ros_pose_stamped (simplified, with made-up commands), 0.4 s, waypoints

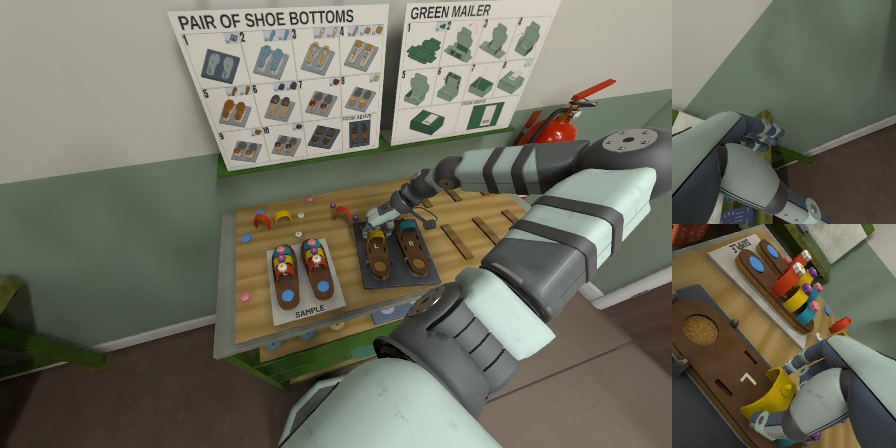R 333 -399 941, 1 0 -100, 59 81 1, 28, tips 13 11 104, 12 66 105, 5 38 53, -8 36 47. L 448 357 1106, 0 0 -100, -100 0 0, 81, tips 13 10 103, 18 -89 104, 3 -89 105, -11 -90 102. Base. Head -41 49. Camera 110 -52 1454, 49 -43 -76, -66 -75 0
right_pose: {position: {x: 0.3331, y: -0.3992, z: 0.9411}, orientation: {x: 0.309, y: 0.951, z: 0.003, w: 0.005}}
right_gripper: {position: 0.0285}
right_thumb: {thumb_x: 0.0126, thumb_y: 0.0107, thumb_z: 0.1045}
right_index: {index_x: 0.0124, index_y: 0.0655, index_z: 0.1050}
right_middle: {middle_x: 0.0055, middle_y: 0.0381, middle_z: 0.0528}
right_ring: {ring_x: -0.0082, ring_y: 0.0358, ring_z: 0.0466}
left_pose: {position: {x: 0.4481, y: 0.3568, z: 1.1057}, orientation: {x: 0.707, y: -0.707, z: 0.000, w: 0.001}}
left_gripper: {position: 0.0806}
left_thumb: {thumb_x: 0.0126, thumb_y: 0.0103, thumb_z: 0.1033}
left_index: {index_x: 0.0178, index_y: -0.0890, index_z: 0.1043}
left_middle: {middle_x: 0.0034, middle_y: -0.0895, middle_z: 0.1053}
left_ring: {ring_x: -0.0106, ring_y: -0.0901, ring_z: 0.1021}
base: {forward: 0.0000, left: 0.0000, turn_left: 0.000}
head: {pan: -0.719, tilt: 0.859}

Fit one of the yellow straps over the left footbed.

right_pose: {position: {x: 0.3337, y: -0.3996, z: 0.9437}, orientation: {x: 0.309, y: 0.951, z: 0.004, w: 0.002}}
right_gripper: {position: 0.0322}
right_thumb: {thumb_x: 0.0127, thumb_y: 0.0080, thumb_z: 0.1045}
right_index: {index_x: 0.0124, index_y: 0.0680, index_z: 0.1051}
right_middle: {middle_x: 0.0055, middle_y: 0.0373, middle_z: 0.0529}
right_ring: {ring_x: -0.0082, ring_y: 0.0358, ring_z: 0.0465}
left_pose: {position: {x: 0.4486, y: 0.3560, z: 1.1060}, orientation: {x: 0.707, y: -0.707, z: -0.001, w: 0.001}}
